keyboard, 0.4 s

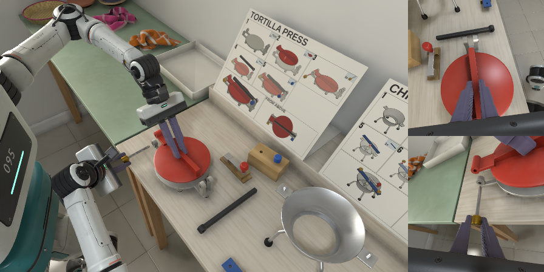R -248 703 534, 16 67 72, 50 57 -64, 21. L -73 664 536, 32 86 -41, -79 0 -61, 14. Base. Camera 742, 0 74 67, 100 0 0

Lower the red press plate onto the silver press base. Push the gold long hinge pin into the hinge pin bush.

R> x21 L> d1 f2 x14
